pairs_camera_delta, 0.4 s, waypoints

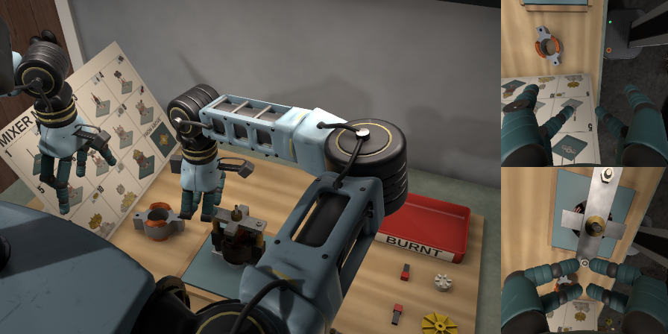R -83 82 900, 1 77 64, -17 63 -76, 10, tips 19 -13 108, 19 13 109, -19 10 107, -19 -10 108. L -306 25 870, 2 77 63, -39 59 -71, 112, tips 19 64 132, 19 -71 129, -19 -24 131, -19 24 131. Base. Camera 780, -1 -77 -64

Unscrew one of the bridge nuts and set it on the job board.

R: position x=+12 y=-9 z=+11 rotation rx=+1.2 ry=+49.4 rz=+40.8 grip=+1 thumb thumb_x=+0 thumb_y=+0 thumb_z=+0 index index_x=+0 index_y=+0 index_z=+0 middle middle_x=+0 middle_y=+4 middle_z=+1 ring ring_x=+0 ring_y=-2 ring_z=+0 | L: position x=+0 y=+0 z=+0 rotation rx=+0.0 ry=+0.0 rz=+0.0 thumb thumb_x=+0 thumb_y=+0 thumb_z=+0 index index_x=+0 index_y=+0 index_z=+0 middle middle_x=+0 middle_y=+0 middle_z=+1 ring ring_x=+0 ring_y=+0 ring_z=+0 | base forward=+0 left=+0 turn_left=+0.0
